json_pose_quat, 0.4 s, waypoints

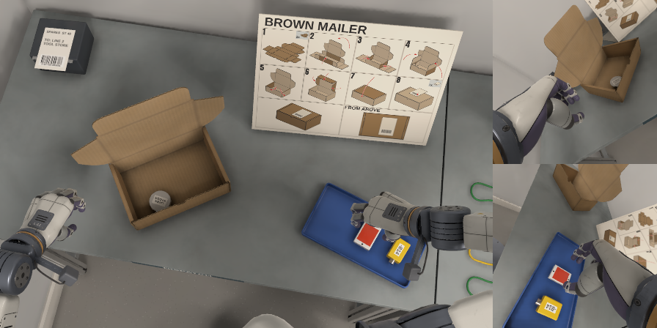R 306 -319 82, 0 0 -100, 76 65 -1, 50, tips 15 14 125, 24 79 125, 6 80 125, -10 40 66, -22 39 59. L 493 268 159, 18 -12 -98, -82 53 -21, 26, tips 15 -26 125, 21 -67 126, 4 -67 125, -12 -68 122, -27 -70 109. Camera 129 4 1245, 32 -9 -94, -29 -96 -1
{"right": {"position": [0.306, -0.319, 0.082], "rotation": [0.001, -0.420, -0.907, 0.003], "gripper": 0.050, "thumb": [0.015, 0.014, 0.125], "index": [0.024, 0.079, 0.125], "middle": [0.006, 0.080, 0.125], "ring": [-0.010, 0.040, 0.066], "little": [-0.022, 0.039, 0.059]}, "left": {"position": [0.493, 0.268, 0.159], "rotation": [0.050, -0.474, 0.874, -0.093], "gripper": 0.026, "thumb": [0.015, -0.026, 0.125], "index": [0.021, -0.067, 0.126], "middle": [0.004, -0.067, 0.125], "ring": [-0.012, -0.068, 0.122], "little": [-0.027, -0.070, 0.109]}}

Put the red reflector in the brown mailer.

{"right": {"position": [0.308, -0.320, 0.021], "rotation": [0.001, -0.424, -0.906, 0.002], "middle": [0.007, 0.080, 0.125], "little": [-0.021, 0.039, 0.060]}, "left": {"position": [0.494, 0.268, 0.159], "thumb": [0.015, -0.026, 0.124], "middle": [0.004, -0.067, 0.126]}}
